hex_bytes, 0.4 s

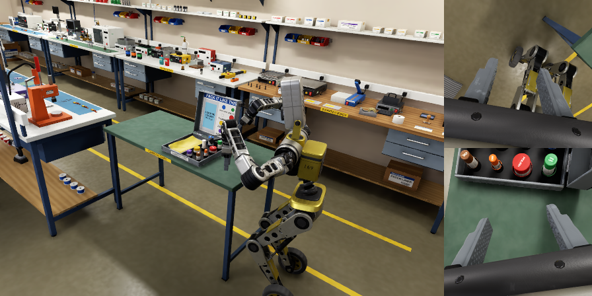R 140 784 1883, -52 84 18, 32 0 95, 70. L 65 768 1370, 0 100 0, 17 0 98, 51. Base. Camera 1019, 2 44 90, 100 -5 0

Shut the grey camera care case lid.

8148787EB7EE8A382E5CD8008008008008008008A7800800800
